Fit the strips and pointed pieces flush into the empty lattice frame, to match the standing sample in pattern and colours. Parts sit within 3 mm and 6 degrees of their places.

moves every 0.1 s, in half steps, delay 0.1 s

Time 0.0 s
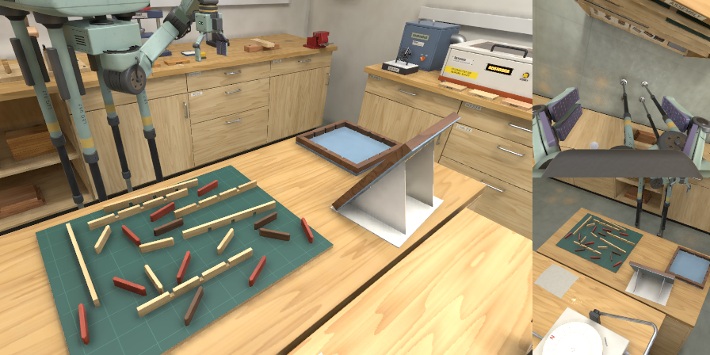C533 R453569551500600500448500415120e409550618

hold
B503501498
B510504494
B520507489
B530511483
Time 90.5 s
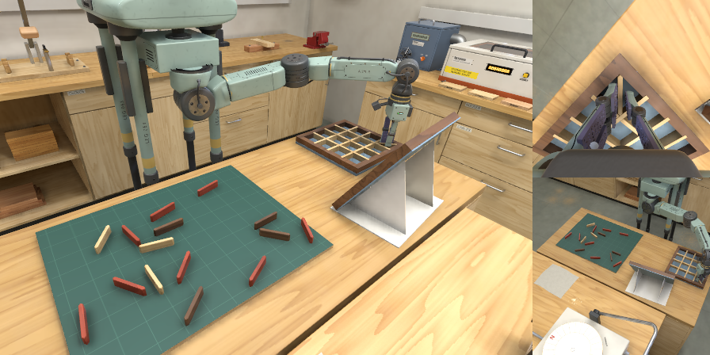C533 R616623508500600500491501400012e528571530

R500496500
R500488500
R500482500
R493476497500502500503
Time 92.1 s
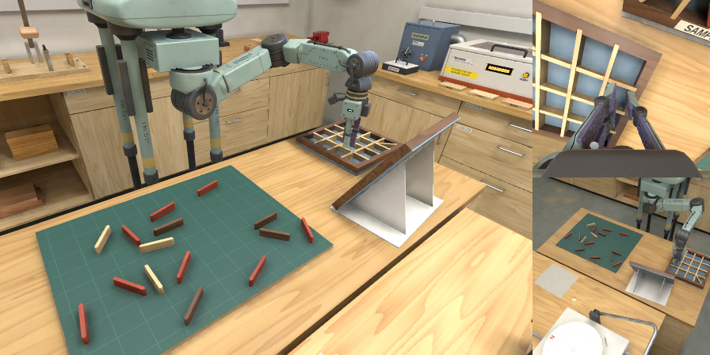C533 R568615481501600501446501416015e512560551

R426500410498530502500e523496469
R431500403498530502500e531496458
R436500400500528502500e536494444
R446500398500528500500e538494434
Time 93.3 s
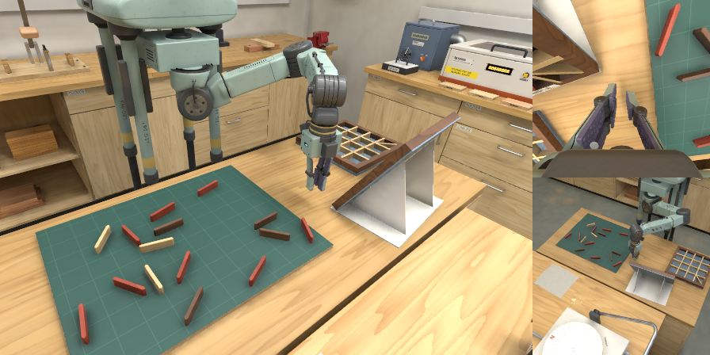C533 R538614419500600501409501459015e531557509

R478506392498522500500e503510396
R483512412498518498500
R487514433498514498500
R493514465
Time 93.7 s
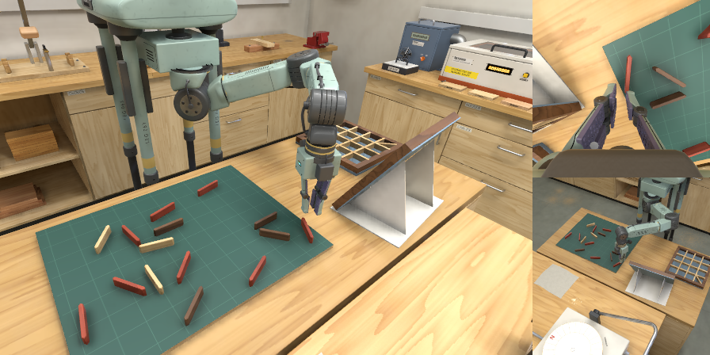C533 R533616397500600501403500474015e532559487

R497508486
hold
R500498502500502500500
hold
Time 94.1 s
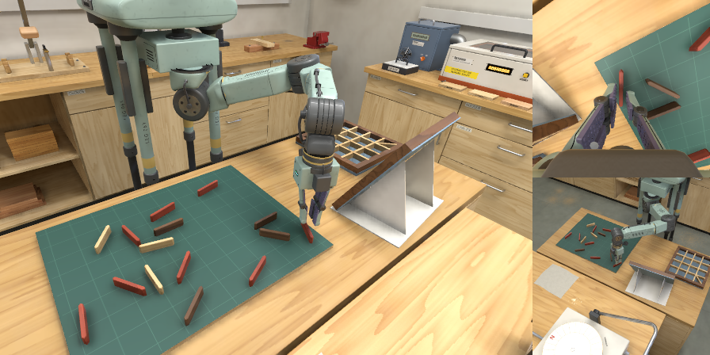C533 R532618392500600500403500477015e532561483

R500500500500500500500
R500508500
R500522500
R500530500
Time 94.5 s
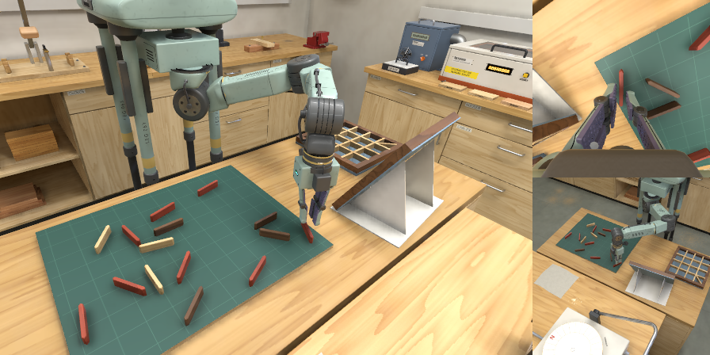C533 R532618392500600500403500477015e532562483

R500530500
R500520500e502504502
R500512500e500498500
hold
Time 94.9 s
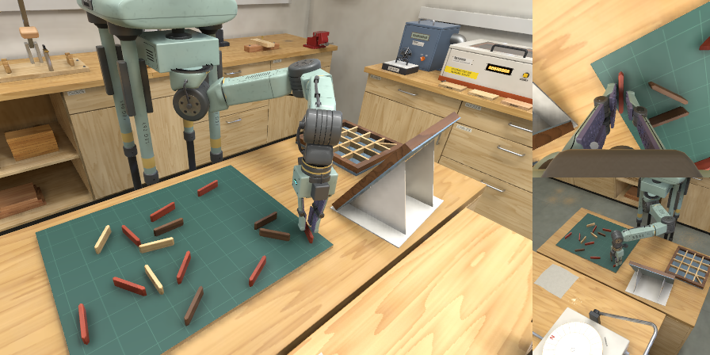C533 R532624392500600500403500477015e533564483

hold
R502500500500500500485
hold
R500500500
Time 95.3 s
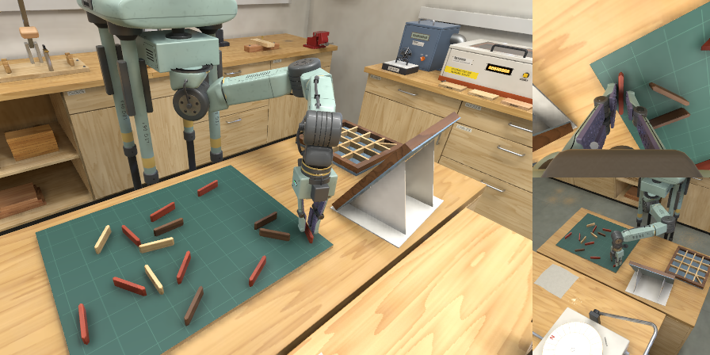C533 R532624392500600500403500477014e533563483

hold
hold
hold
R500496500
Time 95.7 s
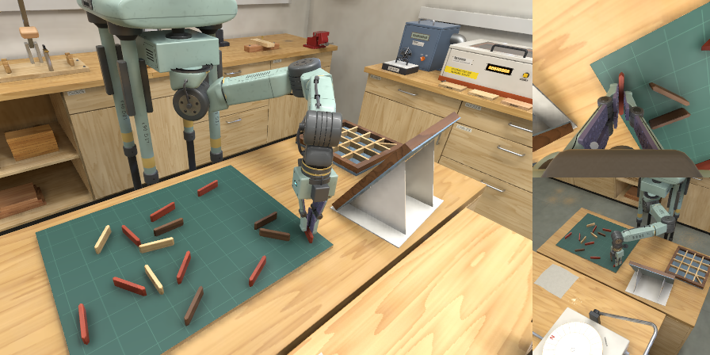C533 R532624392500600500403500477007e533563483

R500480502
R501460508
R509452539500502500500
R516456574500504500500e500476573
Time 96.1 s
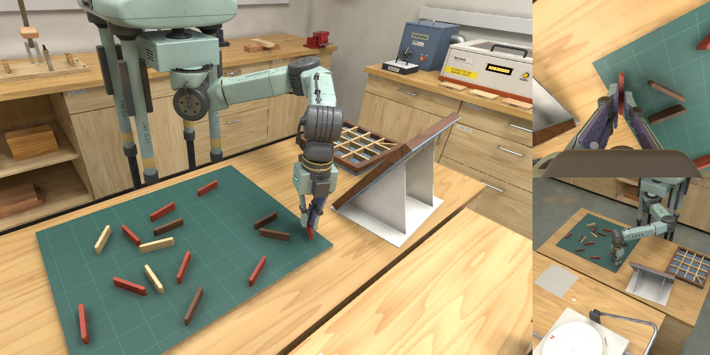C533 R532619394500600500403500477007e532561486

R523472599500506500500e500484598
R527486609500508502500e496492607
R529498611502508502500
R529500611502506502500
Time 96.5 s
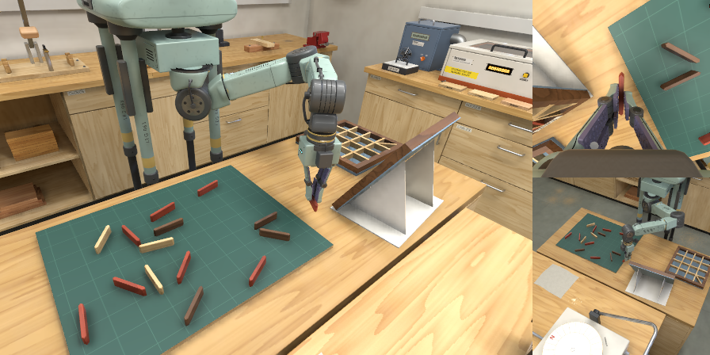C533 R537613412501600499402501481007e532558502

R533500612502506502500e483510603
R537500611502508502500e476510600
R541502608500508500500e471512593
R544502606500508500500e469516585
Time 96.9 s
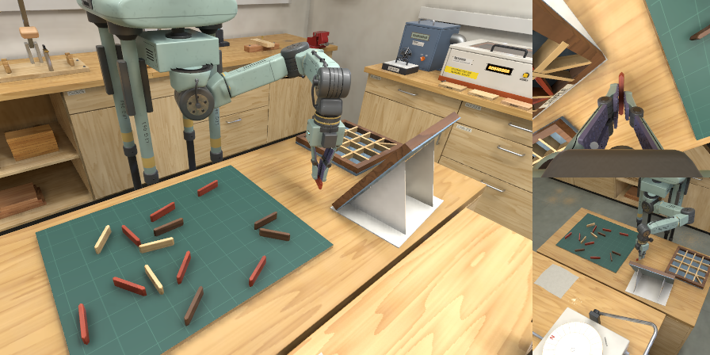C533 R543613435500600500401500486007e528560524

R550500603502508500500e468514577
R556500601502508502500e470516567
R561500596502508500500e472518556
R568500591502508500500e476516545
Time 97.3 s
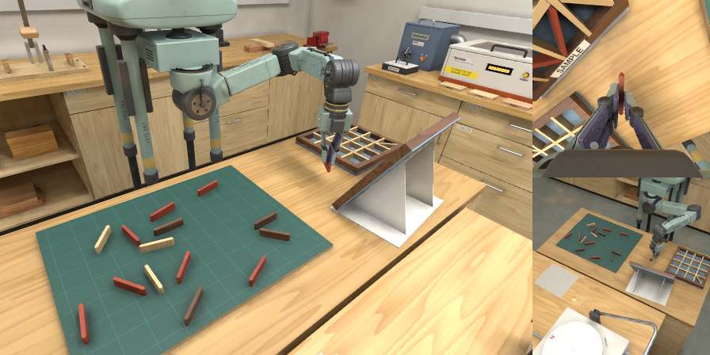C533 R553613458500600500400500492007e521564541

R575502586502508500500e482512532
R580502580500508500500e489508518
R588502577500508500500e496510509
R590500568502508498500e506510497
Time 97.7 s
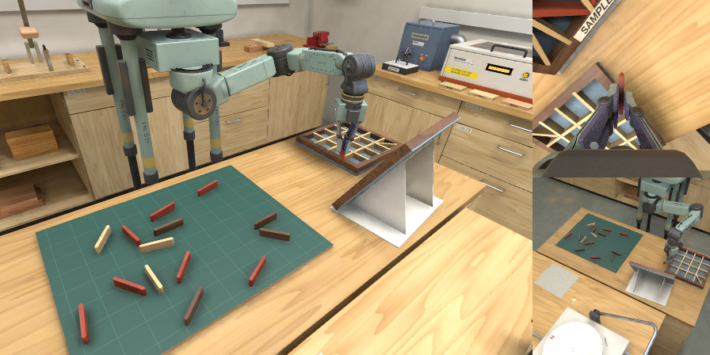C533 R569614476499600500400499498007e517567549

R598500565502508498500e513508485
R599500559502508498500e519506474
R598504553502508498500e524506465
R590508544502508498500e525508461
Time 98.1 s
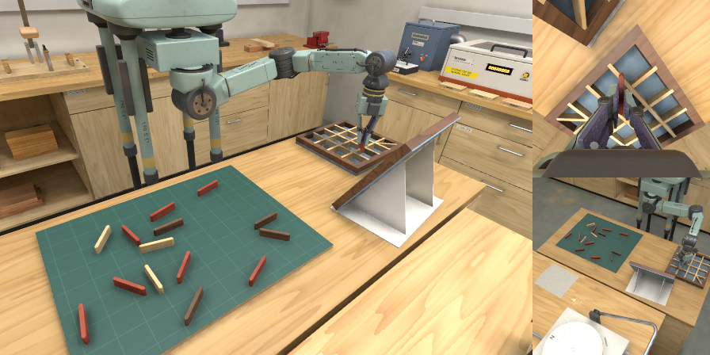C533 R588614491499600500400499504007e519569546

R569516534502506498500e520508468
R544522518
R522516508
hold
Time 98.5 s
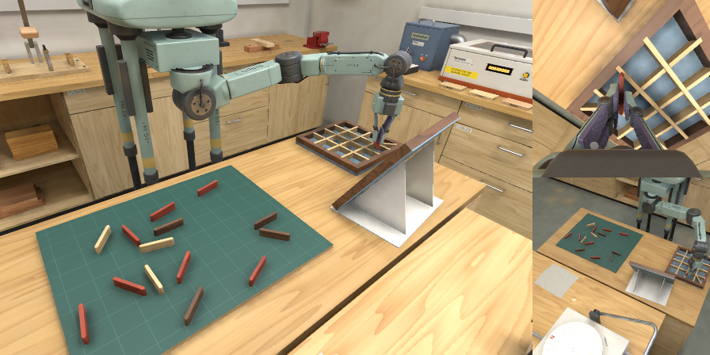C533 R603617499499600500400499508007e524571539

hold
hold
R502500498
R502504498498502500500
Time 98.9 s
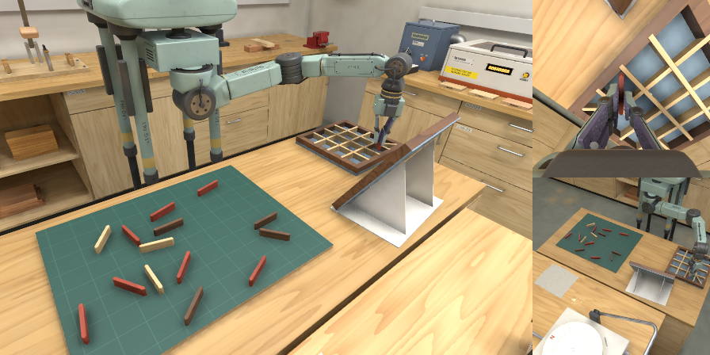C533 R604617499500600501400500508007e524572539

R502508498498502498500
R502510500
R500510500
R500510500
